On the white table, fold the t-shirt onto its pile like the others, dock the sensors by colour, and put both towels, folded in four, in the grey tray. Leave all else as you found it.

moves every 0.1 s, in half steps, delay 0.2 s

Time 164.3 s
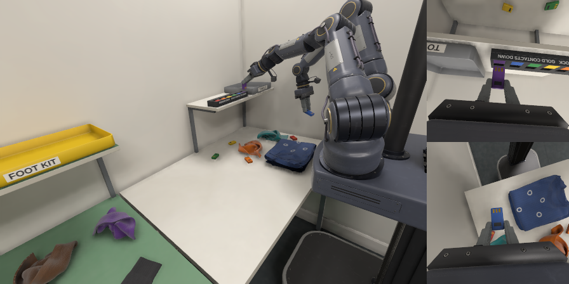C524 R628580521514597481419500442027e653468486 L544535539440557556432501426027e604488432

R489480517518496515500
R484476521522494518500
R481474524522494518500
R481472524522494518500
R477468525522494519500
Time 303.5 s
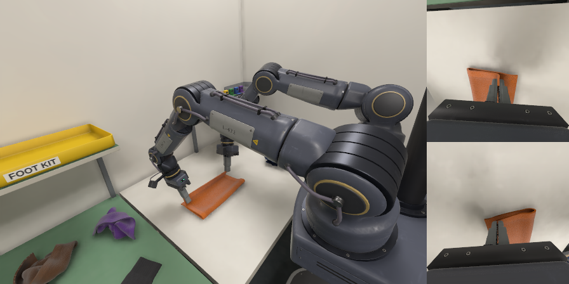C524 R507628455492595469567483428002e550518429 L465627405529595494434525571003e491520366

R498508505497500497500 L495508504494500496500
R496508506497500497500 L495508504494500496500
R496506506 L495506504494500496500
R497506503497500499500 L497504503496500495500
hold
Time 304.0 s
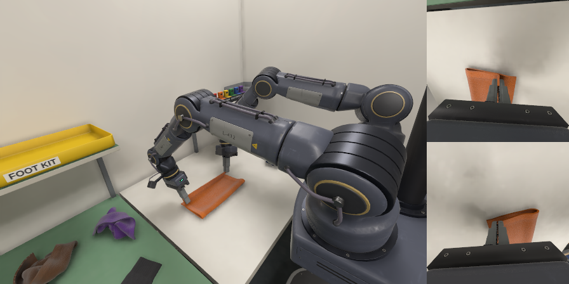C524 R506630456493594467567480429002e550523431 L463629406532594490434529570003e490527368

L502500499
R502498499
hold
R500498500500500500520 L502498499500500500519
R501496502503500501500 L498496501501500502500
R499496503505500502540 L495494504503500503540
R497494503508500504540 L493492505503500503537
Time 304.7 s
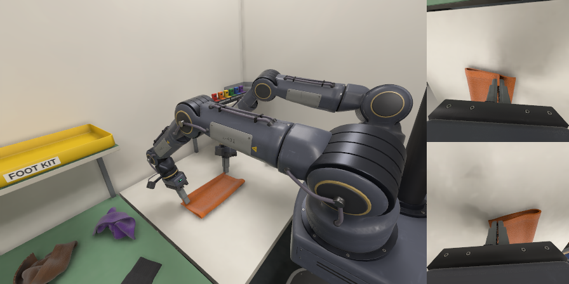C524 R505630456494594466567479429002e550524431 L463630406534594490435531569003e490529368

R497492503508500504540 L494494507503500503500
R499494503505500502531
L501496502
R500498500 L499494503503500503500
R500496500503498503500 L494488507505500509500
